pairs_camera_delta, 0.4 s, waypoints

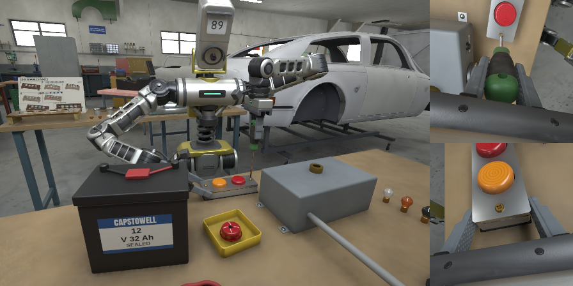R -35 152 756, 79 45 41, 29 32 -90, 71. L 134 -31 746, -3 94 33, -27 -32 91, 33. Base. Camera 426, 2 -94 -34

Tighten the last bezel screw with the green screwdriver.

R: position x=+0 y=+0 z=+0 rotation rx=+0.1 ry=-0.5 rz=+0.8 grip=-11 | L: position x=-3 y=+0 z=+0 rotation rx=+0.9 ry=-49.8 rz=-18.2 grip=-32 | base forward=+0 left=+0 turn_left=+0.0
